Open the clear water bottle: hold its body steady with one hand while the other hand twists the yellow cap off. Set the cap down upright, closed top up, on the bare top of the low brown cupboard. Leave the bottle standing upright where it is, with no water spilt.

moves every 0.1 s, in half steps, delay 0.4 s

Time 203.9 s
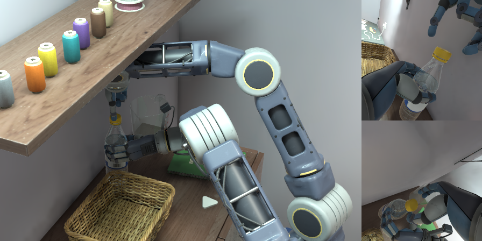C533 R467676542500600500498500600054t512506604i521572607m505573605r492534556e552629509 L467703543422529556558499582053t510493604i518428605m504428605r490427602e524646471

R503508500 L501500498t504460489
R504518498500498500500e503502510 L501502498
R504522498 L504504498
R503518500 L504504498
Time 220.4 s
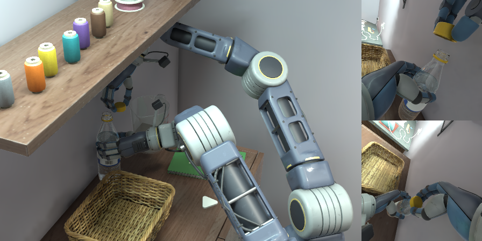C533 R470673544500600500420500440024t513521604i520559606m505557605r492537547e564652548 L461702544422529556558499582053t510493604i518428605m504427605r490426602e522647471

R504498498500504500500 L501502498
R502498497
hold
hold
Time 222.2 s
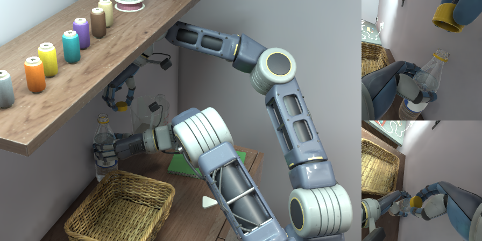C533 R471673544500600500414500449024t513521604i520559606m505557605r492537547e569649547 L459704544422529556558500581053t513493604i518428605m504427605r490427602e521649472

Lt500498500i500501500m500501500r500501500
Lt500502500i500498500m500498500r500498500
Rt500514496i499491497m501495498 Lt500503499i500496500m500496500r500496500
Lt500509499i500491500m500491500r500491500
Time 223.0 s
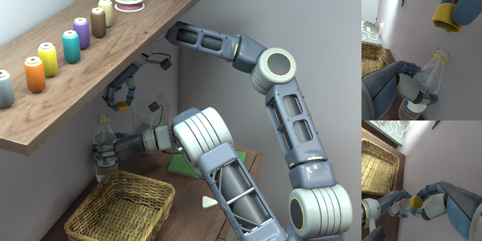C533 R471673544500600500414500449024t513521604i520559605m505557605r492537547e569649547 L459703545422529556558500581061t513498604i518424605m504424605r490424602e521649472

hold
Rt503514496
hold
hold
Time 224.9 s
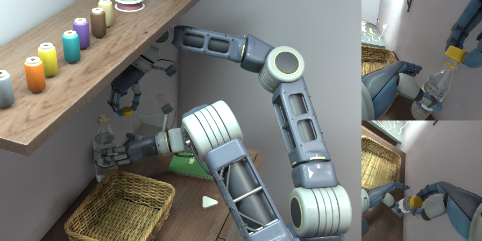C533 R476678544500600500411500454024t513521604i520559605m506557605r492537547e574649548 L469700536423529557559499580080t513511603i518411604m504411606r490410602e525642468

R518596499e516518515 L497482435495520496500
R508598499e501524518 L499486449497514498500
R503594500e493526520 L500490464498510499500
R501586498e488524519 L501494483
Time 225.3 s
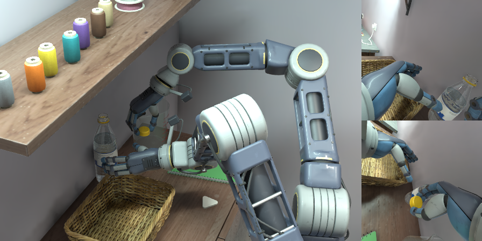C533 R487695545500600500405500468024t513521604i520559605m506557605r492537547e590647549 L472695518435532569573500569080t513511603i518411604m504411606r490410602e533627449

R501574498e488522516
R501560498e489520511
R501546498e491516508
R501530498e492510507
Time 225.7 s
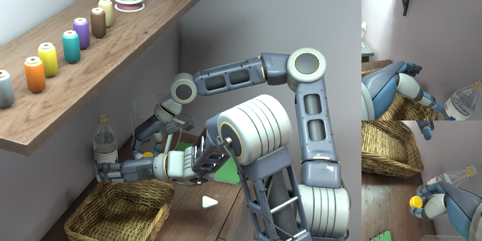C533 R488715545500600500405500469024t513521604i520559605m506557605r492537547e591652553 L472693509442534574579500561080t513511603i518411604m504411606r490410602e540621438

R501516498e495504504 L501498498
Re497502500
hold
hold
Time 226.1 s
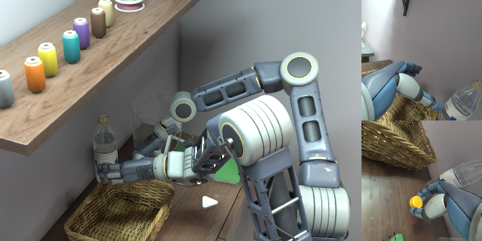C533 R488729545500600500405500469024t513521604i520559605m506557605r492537547e589656556 L472692508443534574579500561080t513511603i518411604m504411606r490410602e541621437

hold
R501500498
R501504498
R501508498
R501510498
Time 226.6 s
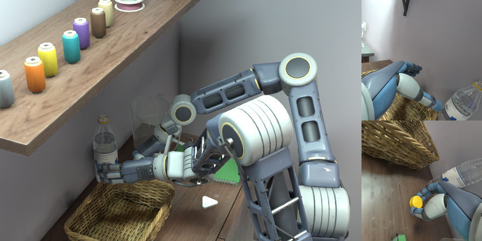C533 R488731545500600500405500469024t513521604i520559605m506557605r492537547e588657556 L472692508443534574579500561080t513511603i518411604m504411606r490410602e541621437

R501510498
R501498498t502516496i499491498m499494498
Rt502517496
Ri499490498
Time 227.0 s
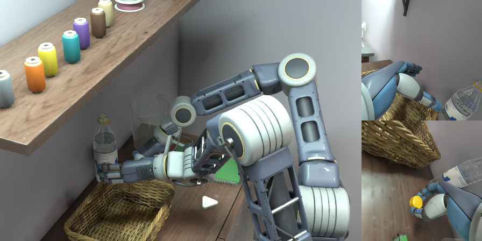C533 R488733545500600500405500469024t513521604i520559605m506557604r492537547e588657556 L472692508443534575579500561080t513511603i518411604m504411606r490410602e541621437

hold
hold
hold
Rt502512497i498492498m500495499
Rt501504499i499497499m500498499
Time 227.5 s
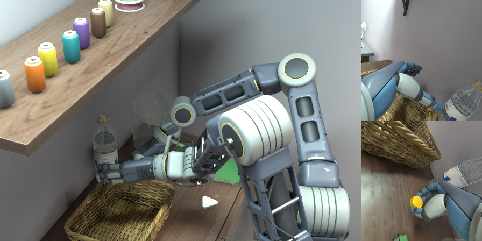C533 R488733545500600500405500469024t513521604i521559605m505557604r492537547e588657556 L472692508443534574579500561080t513511603i518411604m504411606r490410602e541621437

Rt500499500i500501500m500501500
Rt500497500i501503500m500503500
Rt500495500i501505500m500505500
Rt499485500i500515500m500515500r500499504
Rt499483500i499512500
Rt499484499i499510500r500499504
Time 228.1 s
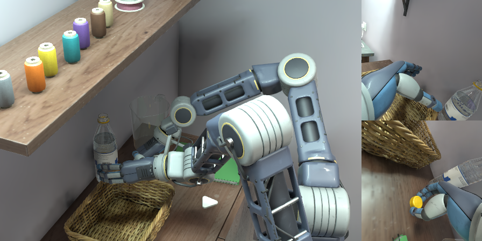C533 R488733545500600500405500469026t514520604i520560605m505558605r492537547e588657556 L472692508443534574579500561080t513511603i518411604m504411606r490410602e541621437

Rt500495500i499503500r500499504
Rt500502500i500499500m501501501r500499504
Rr500499504
Rt500503500
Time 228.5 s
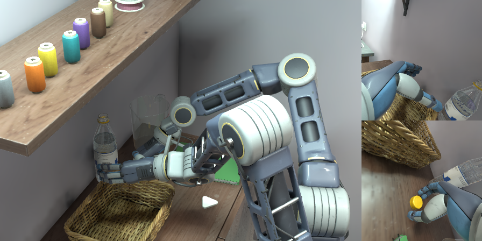C533 R488733545500600500405500469051t513508605i521572605m505570605r492536549e588657556 L472692508443534575579500561080t513511603i518411604m504411606r490410602e541621437

Rr500499501
Rt500501500
R501498498
R501492498
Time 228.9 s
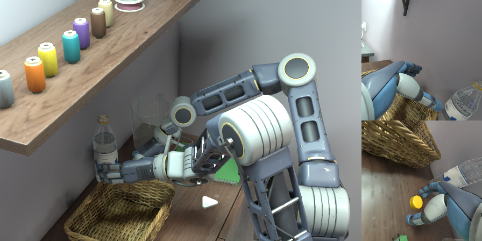C533 R488733545500600500405500469056t512504604i520573605m505573605r492534555e588657556 L472692508443534575579500561080t513511603i518411604m504411606r490410602e541621437

R503482500
R503464500
R503448500
R509430502
R515420507
R520424510
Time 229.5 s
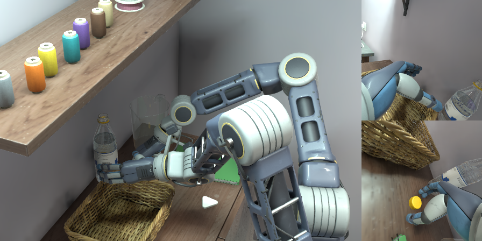C533 R488731545500600500405500469055t512505604i520573605m506573606r492534555e588657556 L472693508443534574579500561080t513511603i518411604m504411606r490410602e541621437

R520436510
R517450508
R514464505e515496497
R508480503e508500499
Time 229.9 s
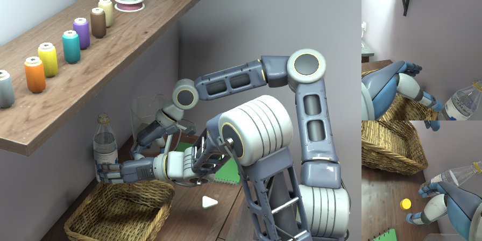C533 R489719546500600500405500469055t512505604i520573605m506573606r492534555e593652553 L472692508443534575579500561080t513511603i518411604m504411606r490410602e541621437

Re503500500
hold
hold
hold
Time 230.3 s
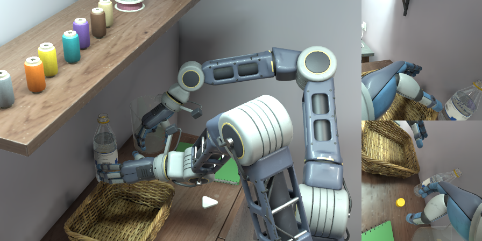C533 R493707548500600500405500469055t512505604i520573605m506573606r492534555e597650551 L472692508443534574579500561080t513511603i518411604m504411606r490410602e541621437

hold
hold
hold
hold
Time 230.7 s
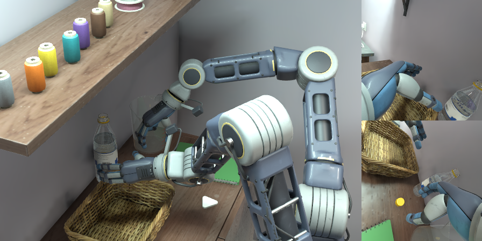C533 R494705548500600500405500469055t512505604i520573605m506573606r492534555e597649551 L472692508443534575579500561080t513511603i518411604m504411606r490410602e541621437

hold
hold
hold
hold
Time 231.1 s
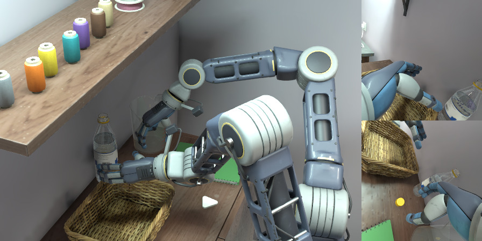C533 R493705548500600500405500469055t512505604i520573605m506573606r492534555e597650551 L472692508443534575579500561080t513511603i518411604m504411606r490410602e541621437

done
